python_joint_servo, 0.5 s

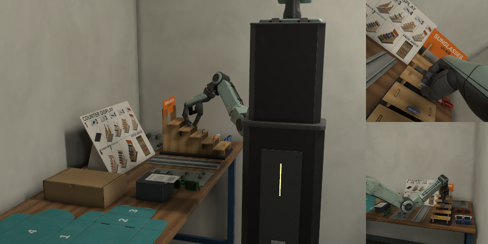R joints -37 44 79 31 -93 -40, 559 516 153, 0 9 -100, 4 99 9, 6, tips 20 43 148, 31 67 150, 10 68 149, -13 52 68. Torso joints 562. Base. Camera -1645 -138 656, 93 30 -21, 30 -95 -1
arm.servo_j([-0.647, 0.775, 1.381, 0.548, -1.623, -0.702])
arm.gripper.move(0.006)
arm.move_thumb(0.020, 0.043, 0.148)
arm.move_index(0.031, 0.067, 0.150)
arm.move_middle(0.010, 0.068, 0.149)
arm.move_ring(-0.013, 0.052, 0.068)
torso.move(0.562)
base.move(0.000, 0.000, 0.000)

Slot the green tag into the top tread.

arm.servo_j([-0.648, 0.791, 1.409, 0.549, -1.658, -0.678])
arm.gripper.move(0.014)
arm.move_thumb(0.019, 0.040, 0.149)
arm.move_index(0.031, 0.074, 0.150)
arm.move_middle(0.009, 0.073, 0.149)
arm.move_ring(-0.013, 0.049, 0.078)
